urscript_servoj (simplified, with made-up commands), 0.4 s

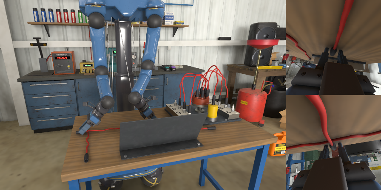R joints -3 11 63 -46 -81 -77, 482 -351 21, 0 -71 -71, 100 1 0, 31. L joints -32 25 44 -33 -93 -53, 480 107 21, 0 64 -76, -100 0 0, 31. Torso joints 825. Base. Camera 1450 -241 515, -92 24 -30, 26 97 0
right: servoj([-0.0560, 0.1925, 1.1045, -0.7985, -1.4129, -1.3389])
right: rq_move(171)
left: servoj([-0.5638, 0.4411, 0.7747, -0.5779, -1.6277, -0.9186])
left: rq_move(171)
set_torso([0.825])
set_base([0.000, 0.000, 0.0000])

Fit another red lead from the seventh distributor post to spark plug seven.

right: servoj([-0.0562, 0.1950, 1.0881, -0.8007, -1.4027, -1.3293])
right: rq_move(255)
left: servoj([-0.5611, 0.4409, 0.7693, -0.5718, -1.6154, -0.9172])
left: rq_move(255)
set_base([0.000, 0.000, 0.0001])
